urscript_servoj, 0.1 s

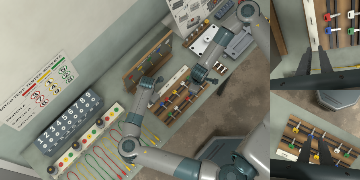R joints 102 21 -118 119 -91 65 77, 481 -63 102, -1 0 -100, -32 95 0, 20. L joints 81 30 -94 93 81 -82 -26, 634 143 66, 0 0 -100, -100 0 0, 20. Torso joints 747. Base. Camera 185 508 1813, 30 -19 -94, -71 -70 -8
servoj([1.7732, 0.3676, -2.0537, 2.0772, -1.5968, 1.1276, 1.3442]) # right
rq_move(216) # right
servoj([1.4131, 0.5240, -1.6397, 1.6217, 1.4191, -1.4321, -0.4588]) # left
rq_move(215) # left
set_torso([0.747])
set_base([0.000, 0.000, 0.0000])

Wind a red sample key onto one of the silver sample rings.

servoj([1.7096, 0.2839, -2.0664, 2.0393, -1.6677, 1.1028, 1.7363]) # right
set_base([0.000, 0.000, -0.0004])
